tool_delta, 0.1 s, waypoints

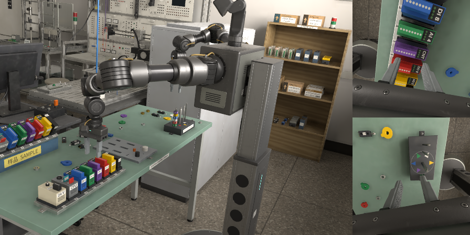R 45 518 2114, 0 100 0, 96 0 -28, 39. L -290 631 1357, -1 100 0, -91 -1 42, 47. Base. Camera 761, 3 31 95, 100 -9 0

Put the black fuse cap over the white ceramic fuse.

R500500500500500500500 L405487499501499505500 B500500500
